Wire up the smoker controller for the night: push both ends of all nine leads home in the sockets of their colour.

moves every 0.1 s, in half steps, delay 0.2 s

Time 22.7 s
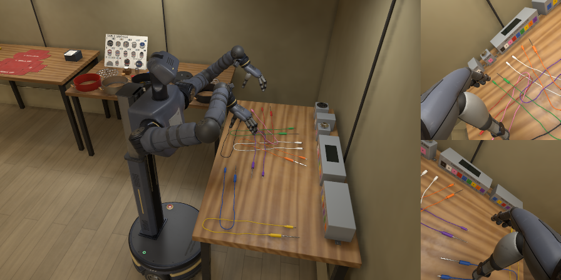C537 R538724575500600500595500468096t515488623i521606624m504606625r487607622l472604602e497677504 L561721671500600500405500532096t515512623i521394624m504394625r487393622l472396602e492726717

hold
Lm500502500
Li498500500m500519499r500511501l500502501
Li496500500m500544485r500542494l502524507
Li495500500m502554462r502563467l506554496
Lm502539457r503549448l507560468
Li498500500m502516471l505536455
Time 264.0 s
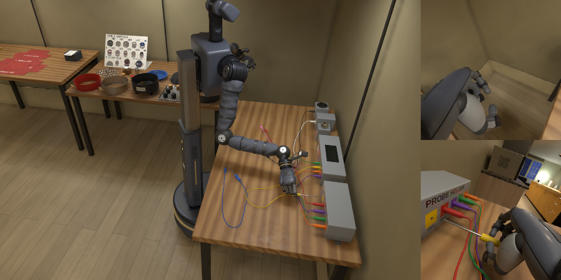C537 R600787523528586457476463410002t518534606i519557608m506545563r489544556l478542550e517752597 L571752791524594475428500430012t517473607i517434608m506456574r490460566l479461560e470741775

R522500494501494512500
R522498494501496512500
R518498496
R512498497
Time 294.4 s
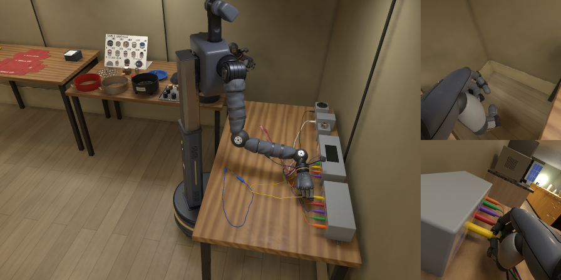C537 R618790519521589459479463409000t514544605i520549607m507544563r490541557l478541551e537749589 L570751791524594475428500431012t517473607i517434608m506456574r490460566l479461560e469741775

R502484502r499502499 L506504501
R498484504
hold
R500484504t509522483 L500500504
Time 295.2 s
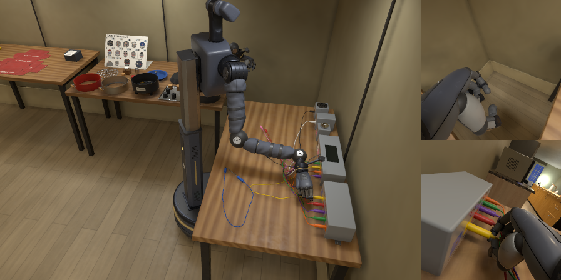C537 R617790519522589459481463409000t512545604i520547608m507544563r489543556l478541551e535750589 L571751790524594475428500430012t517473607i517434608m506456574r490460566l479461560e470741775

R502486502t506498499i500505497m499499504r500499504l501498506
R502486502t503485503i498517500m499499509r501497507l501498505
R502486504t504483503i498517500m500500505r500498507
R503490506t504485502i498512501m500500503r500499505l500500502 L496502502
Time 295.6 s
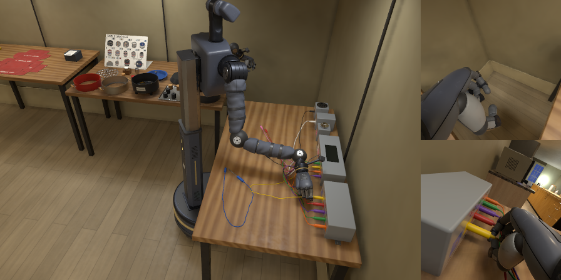C537 R617790519522589459480463409000t513543605i520549607m507544565r490542558l478540553e535750589 L571751790524594475428500430012t517473607i517434608m506456574r490460566l479461560e470741775

Rt502494500m500500502r500500502l500500502
R496496502t501500499m500500504r500500502
R493486509r500500501l500500502
R488468523502492500500e470500497 L500498500
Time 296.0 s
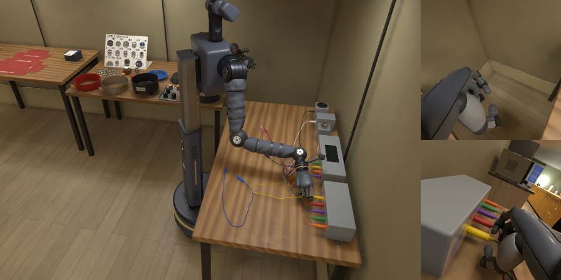C537 R618788519523588458480462410014t518525607i517566607m506543571r490540565l478539557e535749589 L571752791524594475428500430012t517473607i517434608m506456574r490460566l479461560e469741775

R488454539504484500500e451498494
R492448563506468499500l501500501e435496494
R498446587510454499500e425490491
R503452600512448499500e430484486
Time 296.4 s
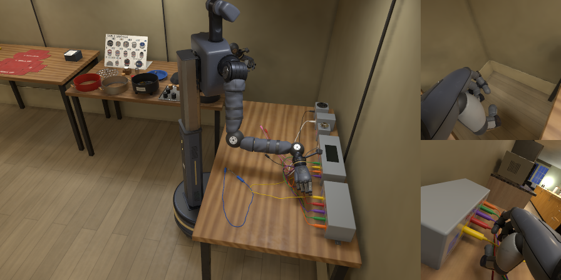C537 R616781525525589461486464408013t518527607i517566608m506543574r490540566l478539559e529750589 L571752791524594475428500431012t517473607i517434608m506456574r490460566l479461560e470741775

R510458606512448501500e442480479
R514466607512446503500e455476474
R516468609512446503500e467474469
R516470611513446505500e480472462
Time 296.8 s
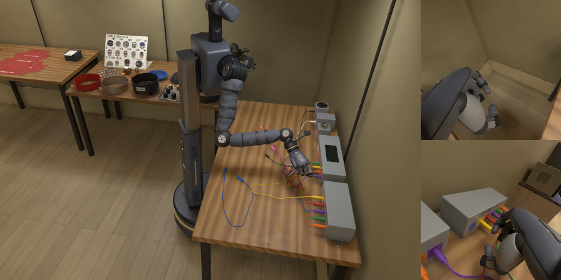C537 R617771546536591480520471406013t518527606i517566608m506544574r490540566l479539560e514747586 L571752791524594475428500431012t517473607i517434608m506456574r490460566l479461560e470741775

R516472611513446505500e494470456 L500500500
R516472611513446507500e508468453
R518474611511446509500e524470452
R520474611511446509500e540470452
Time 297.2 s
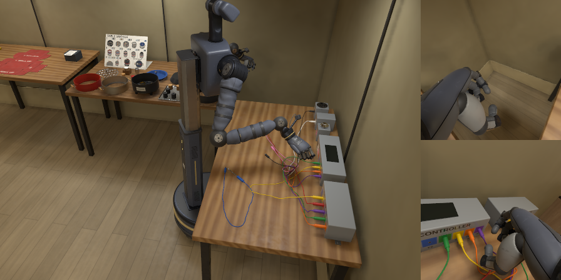C537 R620764571537593503557480420013t518527606i517566608m506544574r490540566l479539560e509741579 L571752791524594475428500431012t517473607i517434608m506456574r490460566l479461560e470741775

R520474613509446509500e554470453
R520472613509446509500
R520472611507446511500
R517474599505452510500
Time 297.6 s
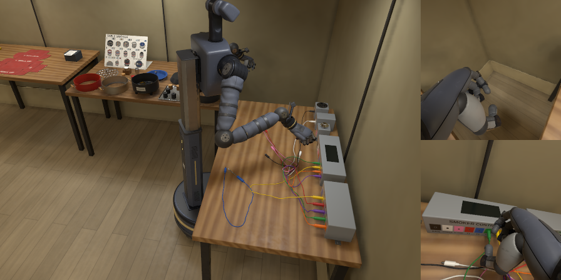C537 R624758597525594522585489449013t518527606i517566608m506544574r490540566l479539560e517734569 L571752791524594475428500430012t517473607i517434608m506456574r490460566l479461560e470741775

R516478583505462508500
R514484563503474506500
R510488541502484504500
R504492522502492502500
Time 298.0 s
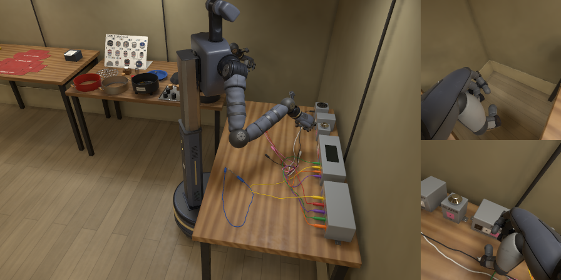C537 R627753619509594532598497481013t518527606i517566608m506544574r490540566l479539560e534729563 L571752791524594475428500430012t517473607i517434608m506456574r490460566l479461560e470741775

hold
hold
R502500498500500500500
hold
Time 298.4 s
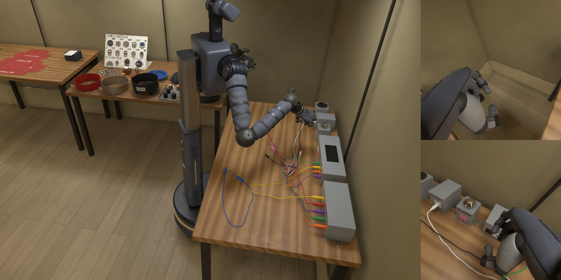C537 R628751625504594533599499489013t518527606i517566608m506544574r490540566l479539560e540729563 L571752791524594475428500430012t517473607i517434608m506456574r490460566l479461560e470741775

R500500500 B500500496
B500500490
B500500482
B500500475
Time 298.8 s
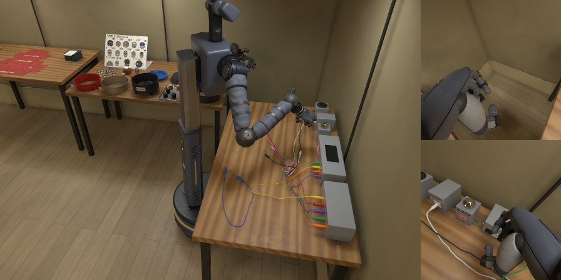C537 R628751625504594533599499489013t518527606i517566608m506544574r490540566l479539560e540728563 L571752791524594475428500431012t517473607i517434608m506456574r490460566l479461560e470741775

R500500498 L502500498 B500500469
B500500462
R500500498 B500500456
B500500450
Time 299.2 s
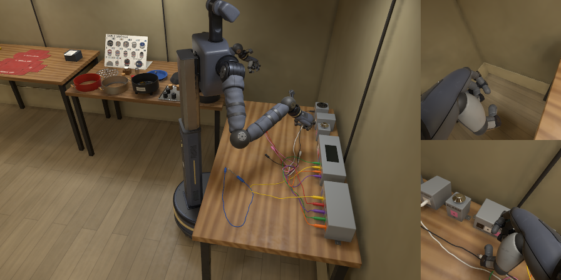C537 R624751615507594533598499482013t518527606i517566608m506544574r490540566l479539560e532728560 L580752785522594473423500436012t517473607i517434608m506456574r490460566l479461560e477741776

B500500445
B500500440
B500500435
R498500498 L502498498 B500500431
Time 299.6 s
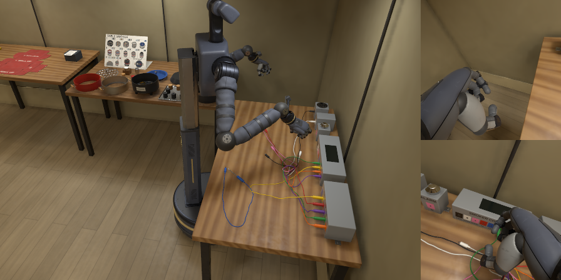C537 R614751596512594531594499467013t518527606i517566608m506544574r490540566l479539560e514728555 L596752771517594470414500448012t517473607i517434608m506456574r490460566l479461560e493741778

B500500427
B500500424
B500500422
B500500420
